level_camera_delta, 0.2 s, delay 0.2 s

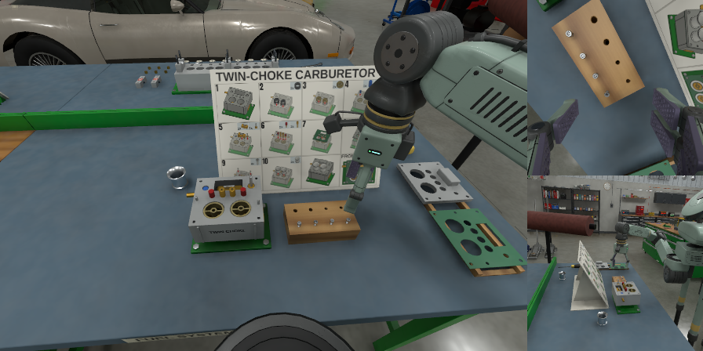R 176 327 293, -1 100 -1, 43 1 90, 81. Base. Head 13 45. Camera 1316, 0 70 71, 100 0 0

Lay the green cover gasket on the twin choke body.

R601522499501541499500 B500500500
